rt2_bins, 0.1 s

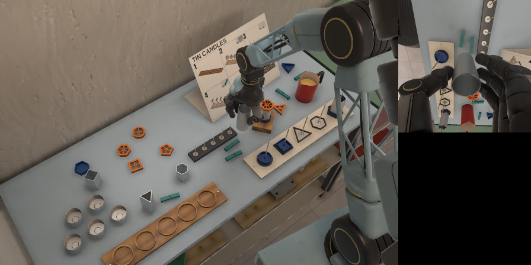R 634 -13 234, 1 0 -100, 98 18 1, 42, tips 0 -32 176, 30 28 178, 0 33 178, -30 28 178. Base. Camera -69 531 1349, 52 -27 -81, -46 -89 0

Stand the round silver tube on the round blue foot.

0 114 116 133 128 128 128 210 128 128 128 128 128 128 128 128 128 128 128 128 128 128 128
